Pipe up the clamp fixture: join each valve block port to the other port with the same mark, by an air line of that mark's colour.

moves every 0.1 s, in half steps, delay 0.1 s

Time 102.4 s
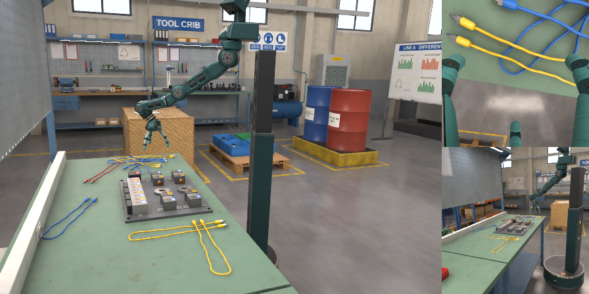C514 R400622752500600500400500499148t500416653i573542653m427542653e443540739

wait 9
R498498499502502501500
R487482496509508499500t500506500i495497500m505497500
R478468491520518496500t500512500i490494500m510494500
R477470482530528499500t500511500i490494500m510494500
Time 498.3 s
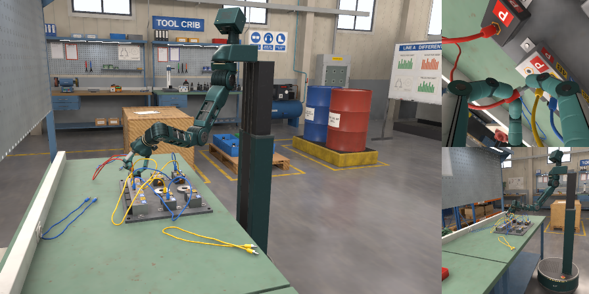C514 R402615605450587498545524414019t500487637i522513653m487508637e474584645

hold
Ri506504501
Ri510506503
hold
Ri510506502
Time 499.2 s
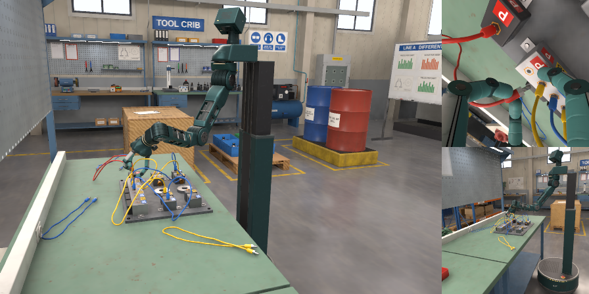C514 R402615605450587498545524414033t500487637i541523657m487507637e474584645

R500500500
hold
hold
hold
Ri507504498
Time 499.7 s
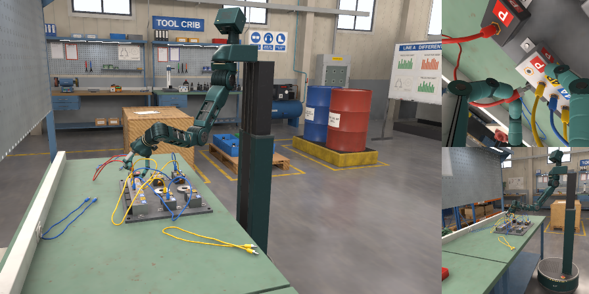C514 R402615605450587498545524414039t500487637i549528656m487507637e474584645

Ri510506499
Ri510506499
Ri510506498
Ri510505498
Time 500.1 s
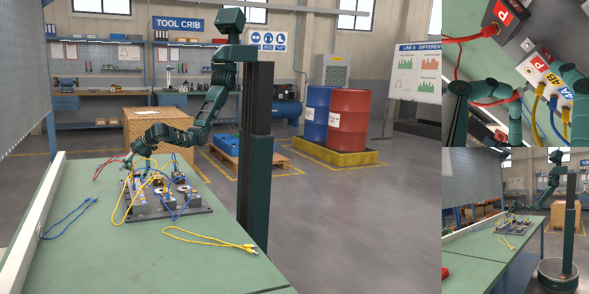C514 R402615605450587498545524414046t500487637i557533655m487507637e474584645

hold
hold
Ri503502500
hold
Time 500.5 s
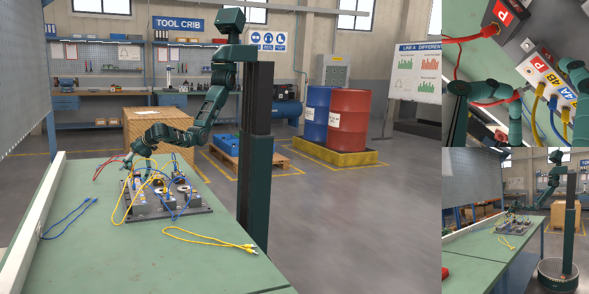C514 R402615605450587498545524414052t500488636i566538654m487508637e474584645

hold
R487514506502500501500
R477528511
R482530509
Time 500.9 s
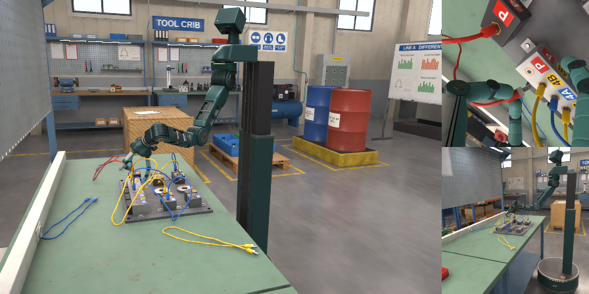C514 R401616605450587499545525414054t500488636i568539654m487508637e473584645

R495526503
R500520500
R502514501
R502510501
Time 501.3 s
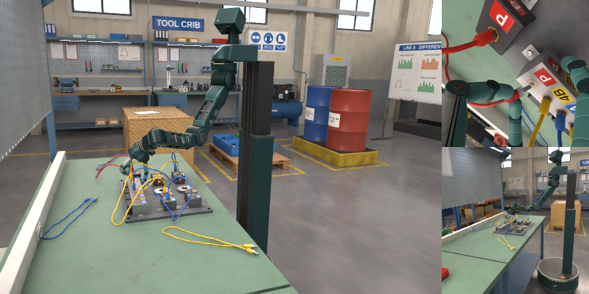C514 R399622606450587499545525414054t500488636i568539654m487508637e473584646

R502508501
hold
hold
hold
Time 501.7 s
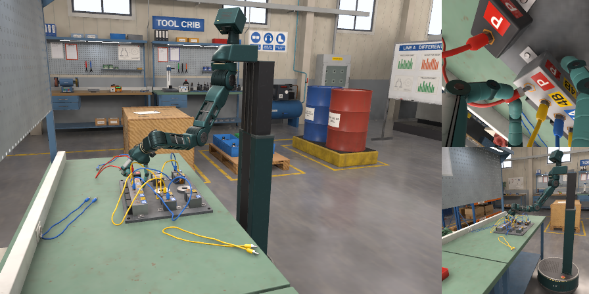C514 R399623606450587499545525414054t500488636i568539654m487508637e473584646

R503500499503500499500
R504500499505502497500
R507498498507502498500
R507498498507502498500
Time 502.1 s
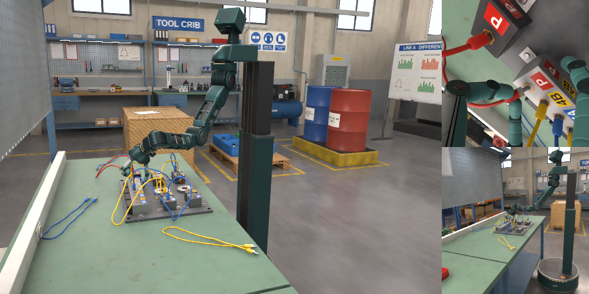C514 R400623606450587501545526415054t500488636i568539654m487508637e473584645

R509500499508502496500
R511500497506502494500
R513500498506504494500
R514502496506504494500
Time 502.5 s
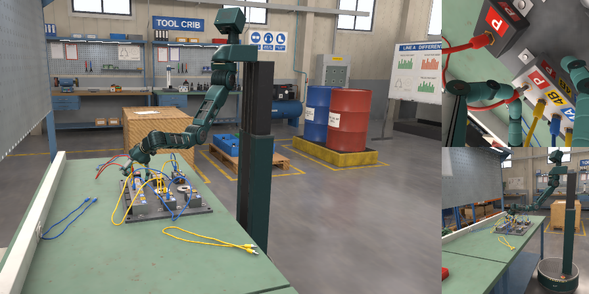C514 R401622606452588506544529415054t500488636i568539654m486508638e472582643

R512504496507504492500
R511506497507506492500
R509506497504506493500
R509506499502504494500
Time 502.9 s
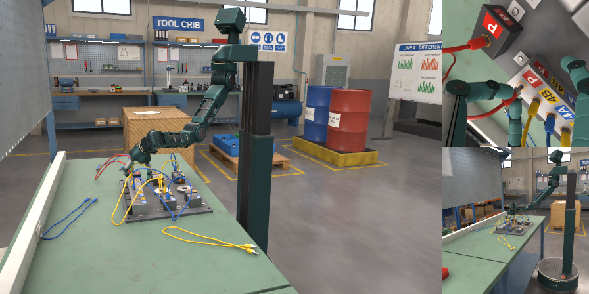C514 R403622606457589512542532415055t500488636i568539654m486508638e471578639

R506506500503502497500
R506508500
R504506499503500499500
R502504501
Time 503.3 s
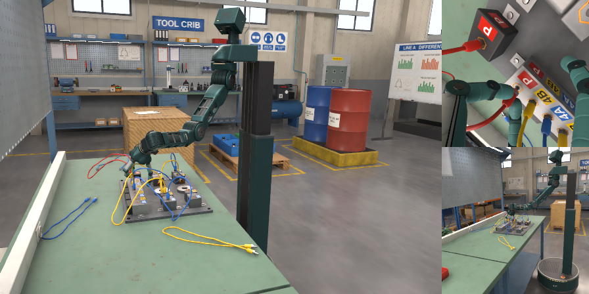C514 R405623605459590514541532415055t500488636i568539654m485509638e470576638

hold
hold
hold
hold
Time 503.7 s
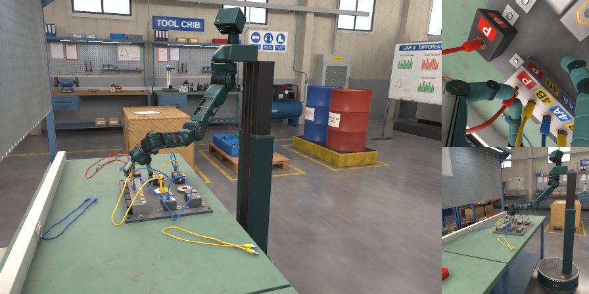C514 R405623605459590515541533415055t500488636i568539654m485509638e470576638

hold
hold
hold
hold
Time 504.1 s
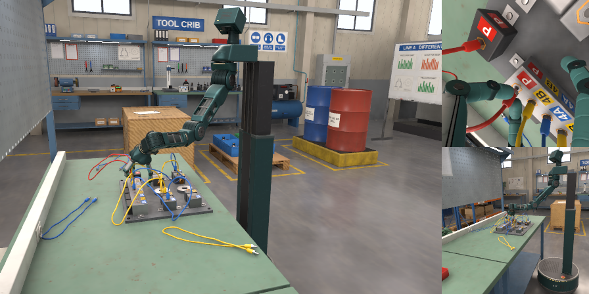C514 R405623605459590515541533415055t500488636i568539654m485509638e470576638

hold
hold
hold
hold
R500508500507500498500
